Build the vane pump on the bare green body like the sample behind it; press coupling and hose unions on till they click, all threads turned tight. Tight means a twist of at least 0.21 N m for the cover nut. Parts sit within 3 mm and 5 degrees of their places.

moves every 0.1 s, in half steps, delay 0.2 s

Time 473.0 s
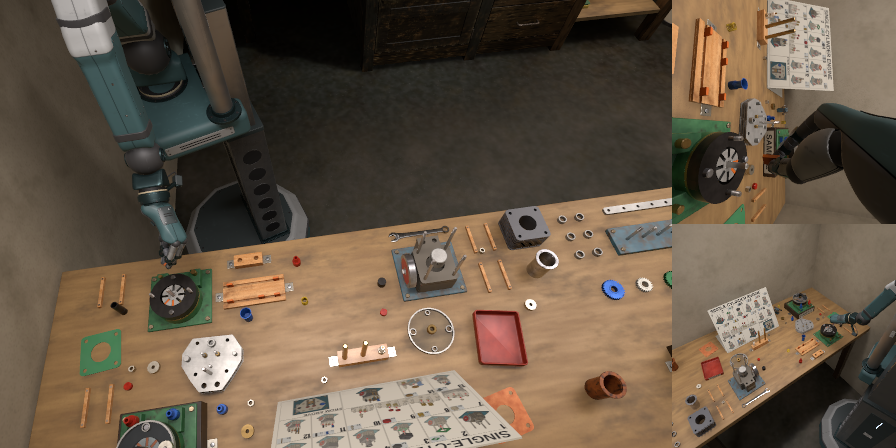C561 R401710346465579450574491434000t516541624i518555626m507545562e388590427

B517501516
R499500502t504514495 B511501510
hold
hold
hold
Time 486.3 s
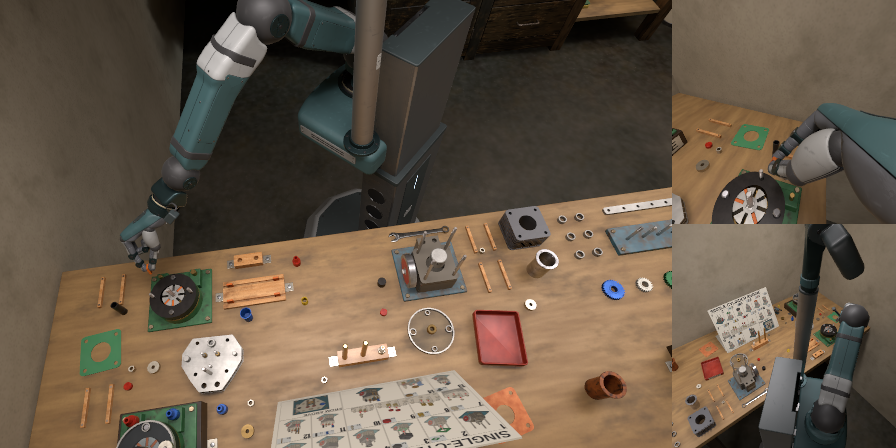C561 R390711345504582442400499492000t516540624i517554626m506545563e467612424

R507524499503498499500
R515548496504494500500
R523568493509492500500t504512496
R526576492509490500500
R518566493
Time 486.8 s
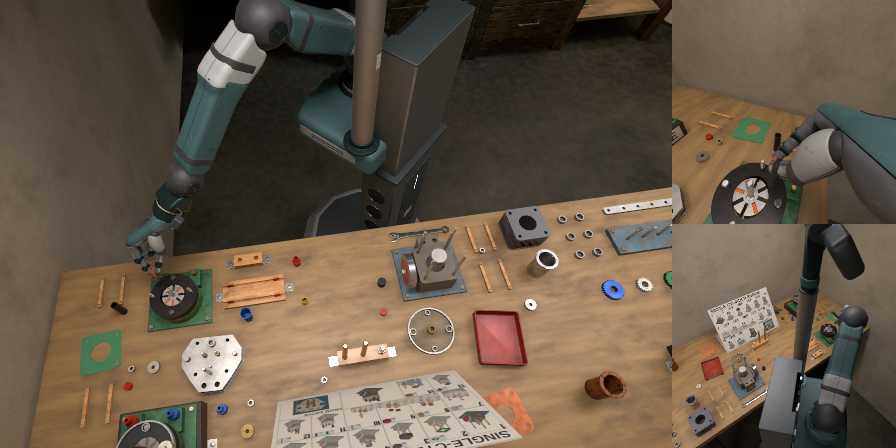C561 R393720344506584446401500489000t516540624i517554626m506545563e465616421

R508550497503498499500
R502526501
R501508503
hold
hold
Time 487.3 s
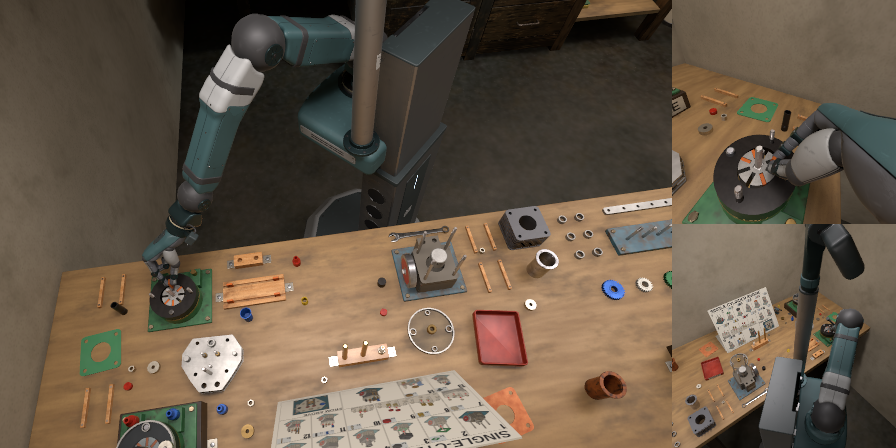C561 R396731343508585448401501486000t517539624i517554626m506545563e463622418

R500502500498500504500
R500502500498498505500
R502502501497498507500
R502504501497498507500
R502504501497498507500
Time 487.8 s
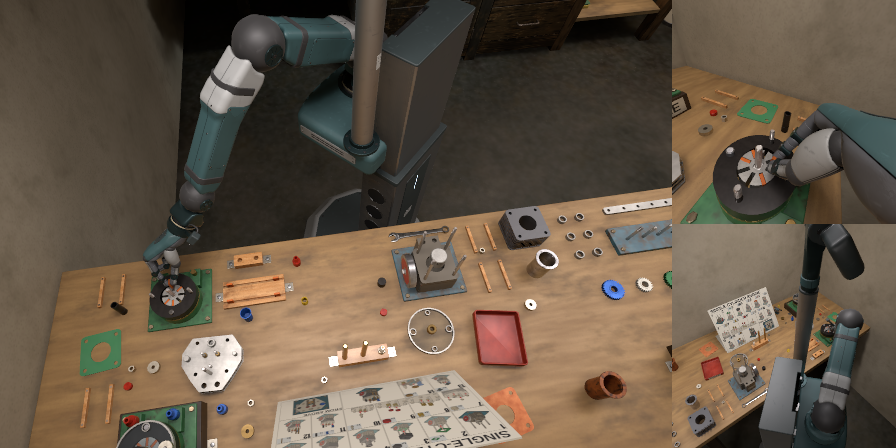C561 R396731343506585447401498485000t517539624i517554626m506545563e463623418

R501504498496498505500
R501510498497500503500
R502512501
R499508502
hold
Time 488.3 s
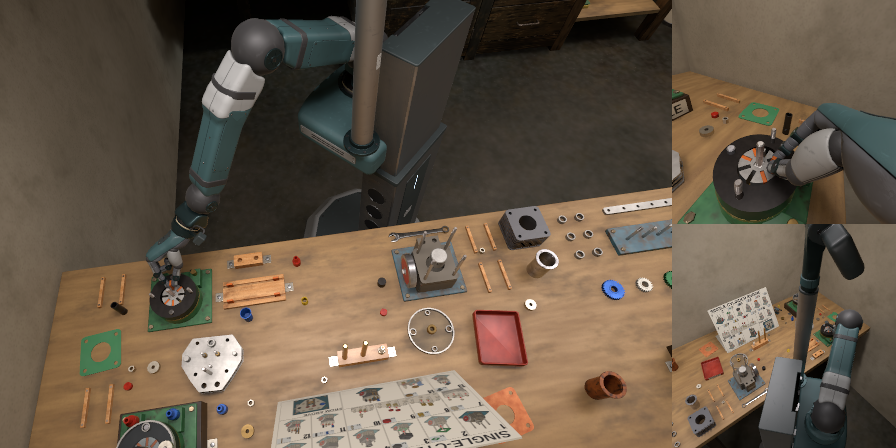C561 R396733343503583445401493484000t517539624i517554626m506545563e462624417

R500500500t501512496
hold
hold
hold
R500504500t501509497i501490496
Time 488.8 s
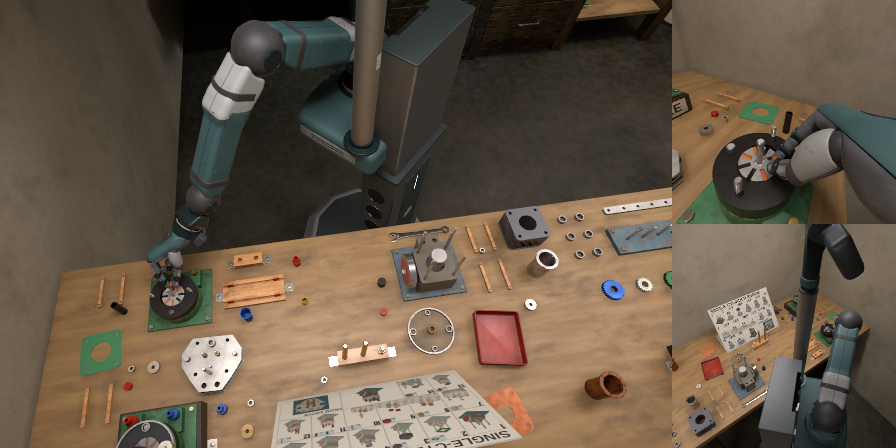C561 R396734343503583445401493484000t517539624i517554626m506545563e462625417

R501508498t501508497i501491496
R500506496t500507498i500493497
R501506494500498500500t500505498
Ri500494498m500500501
Rt500503499i501496499
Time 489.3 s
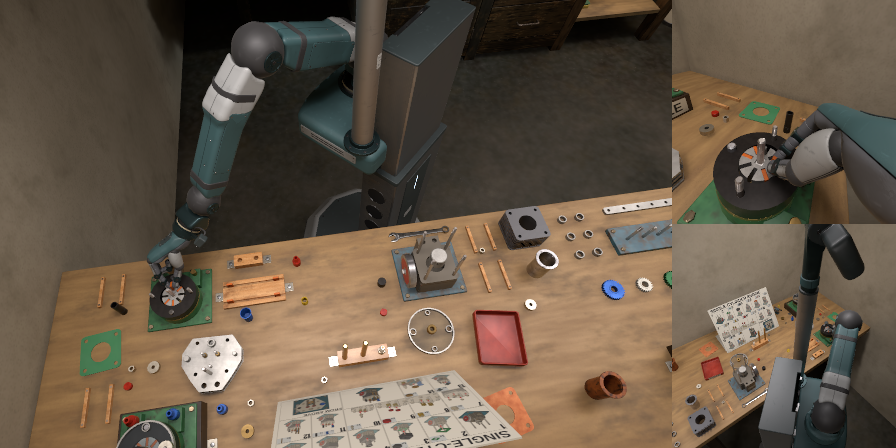C561 R396734343503583445402493484000t517539624i516554625m506545563e462625417

Rt500501500i500498500
Rt500499500i500501500m500500499
Rt500496500i500502499m500500499
Rt500495500i500504499
hold
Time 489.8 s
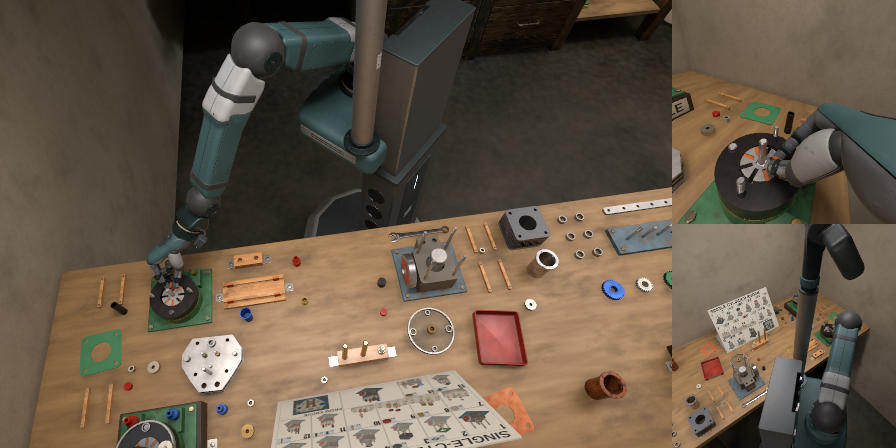C561 R396734342503583445402493484000t517539624i516556626m506545563e462626416

Rt500495501
Rt499494501
R500498500
R504476502t499494501
R508448506502498501500t498492501i499503500m500500502
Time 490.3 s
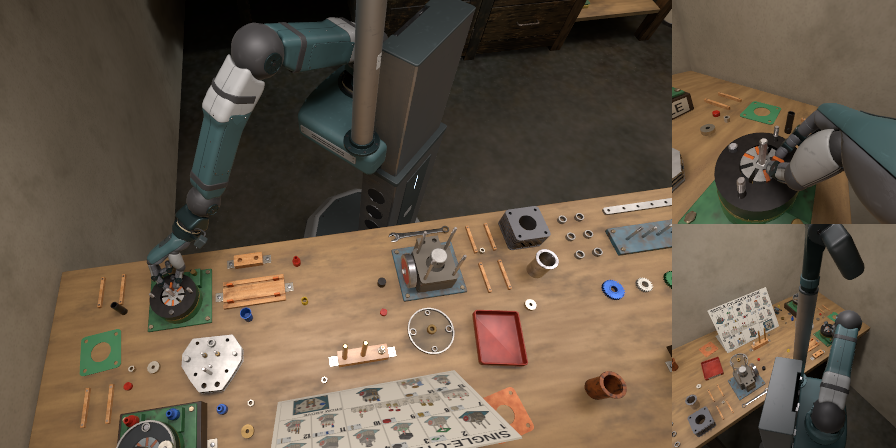C561 R396735342503583445402493484001t518536623i516560625m506545563e462626416

R529434519505494502500t498497500m500497504
R555440533511488505500m500500505
R573464543515484506500t499501500m500500504
R584486548515482505500m500500507
R587498550515482505500
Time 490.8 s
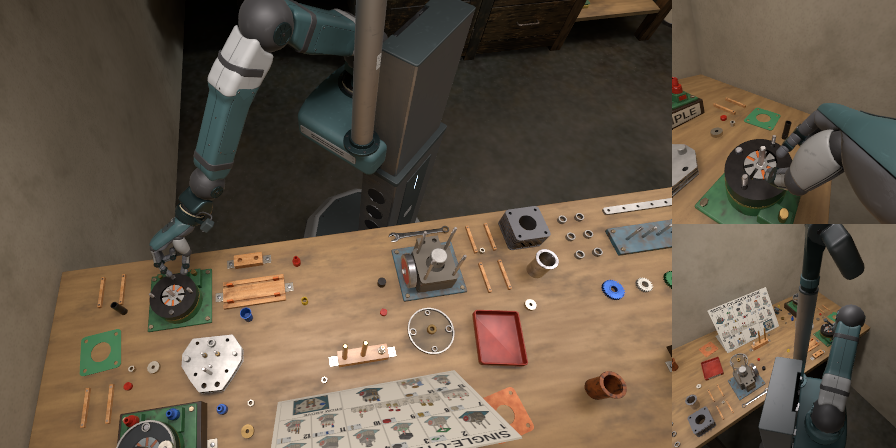C561 R406722349504587451403491476009t515530624i515563625m506544567e470611422

R587500551516480507500m500500505
R588502552516480507500
R587510550515480505500
R574534539514482504500
R558558532509486504500
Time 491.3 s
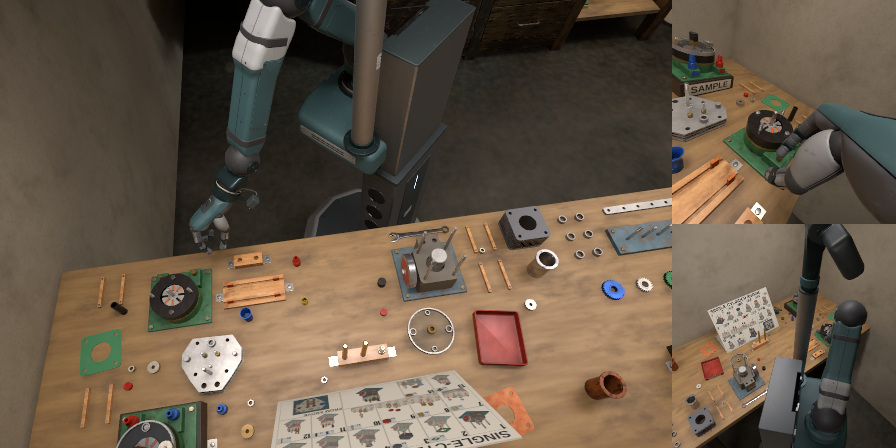C561 R426722362505593463409489460008t515530624i515563625m507543574e477601427

R539564521507490503500
R525552513
R513528506503498499500
hold
hold
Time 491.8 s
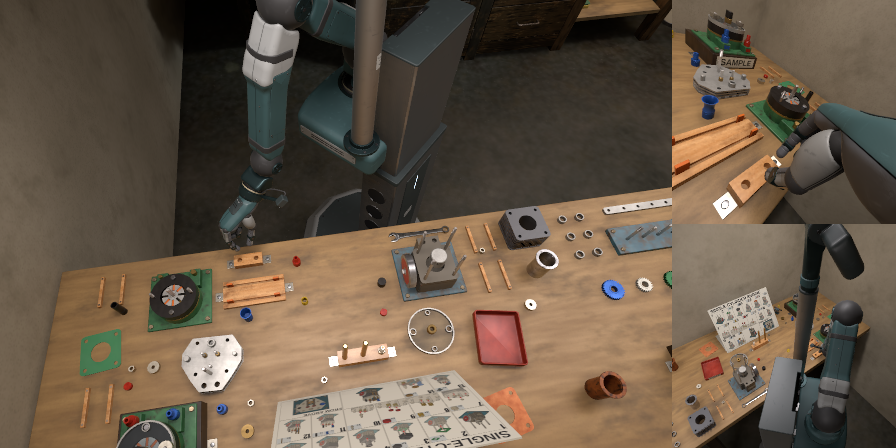C561 R438735369506595470413490451008t515530624i515563625m507543574e477604423

hold
B502500502
B506500508
R500500500 B513500516
B520500523
R500500500 B526500527
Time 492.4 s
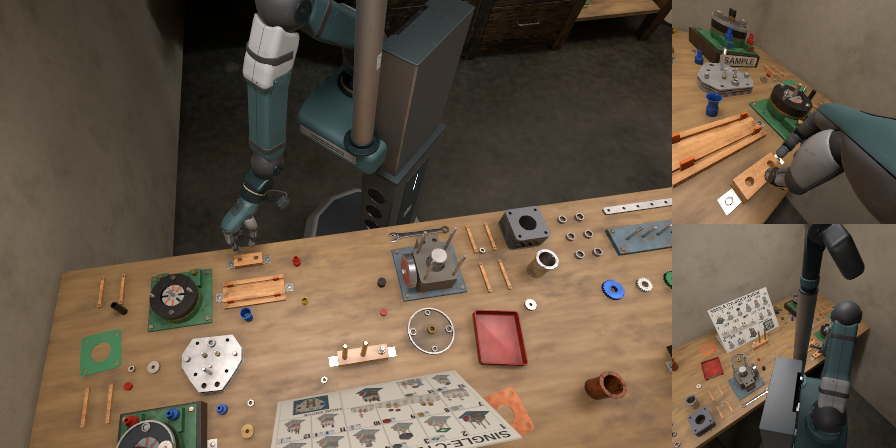C561 R439735368507595471414490450008t515530624i515563625m507543574e476605422

B531500534
B537501542
B542501549
R500500500 B547501556
B550501563
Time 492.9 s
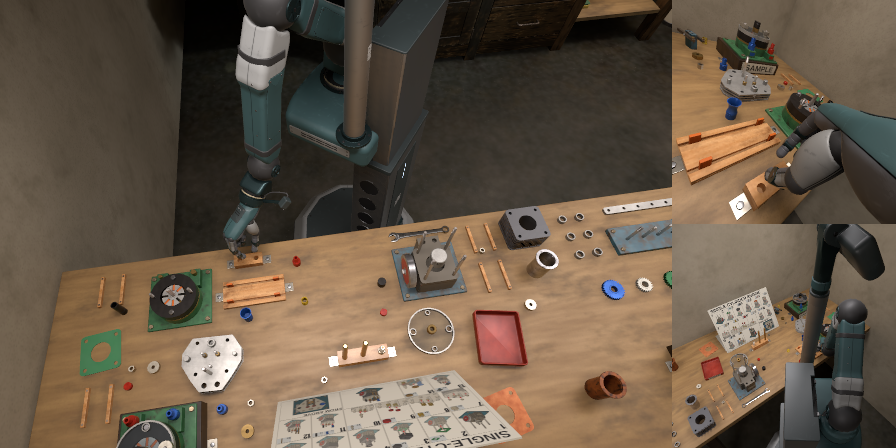C561 R442735363512595472424490436008t515530624i515563625m507543574e468605423

R503500499 B554502571
R503500499500498500500 B556502575
B558503579
B559503582
R500500500500500500500 B559504583
